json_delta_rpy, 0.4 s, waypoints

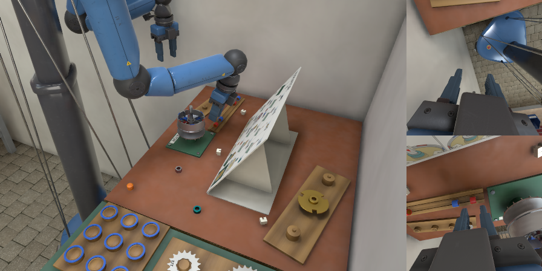R 390 -78 57, -21 17 -96, -63 -78 0, 24. L 251 179 175, 2 0 -100, -86 -50 -1, 49. Base. Camera 170 -992 704, 15 77 -62, 98 -18 1

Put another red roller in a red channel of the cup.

{"right": {"position": {"x": 6.9, "y": -5.9, "z": -12.2}, "rotation": {"roll": 0.5, "pitch": 0.6, "yaw": -0.3}}, "left": {"position": {"x": -0.1, "y": 0.2, "z": -0.1}}, "base": {"forward": 0.2, "left": 0.0, "turn_left": 0.0}}
